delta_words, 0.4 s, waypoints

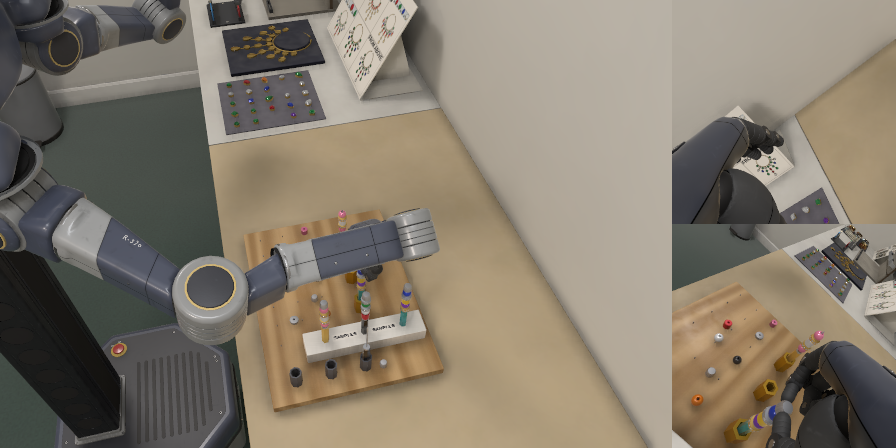R 36 826 632, -3 100 0, -40 -1 91, 2, tips 18 34 106, 19 58 107, 6 43 67, -10 40 60, -21 39 54. L -156 557 1148, 0 100 0, -97 0 -23, 96, tips 15 12 123, 21 -106 124, 4 -106 125, -13 -107 122, -28 -104 102. Base. Camera 974, -1 74 67, 100 1 0

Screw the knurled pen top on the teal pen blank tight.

R near 2 tipaway 1 cw 45 close 2t500505498i501494498m500500497r500501497l500501498 L right 1 tipaway 0 B500500500
